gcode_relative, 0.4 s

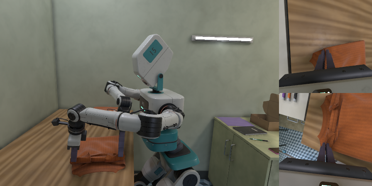R 320 239 54, 11 34 -94, -4 -94 -34, 4. L 539 230 53, 12 -31 -94, -4 -95 30, 8. Base. Camera 429 1034 518, -23 -95 -19, -97 23 3

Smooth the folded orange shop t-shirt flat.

T1 G91 G1 X1.1 Y-1.0 Z-2.0 A0.0 B0.0 C0.0 S5.6
T2 G91 G1 X0.2 Y5.8 Z-2.1 A-1.3 B-0.2 C0.5 S6.6
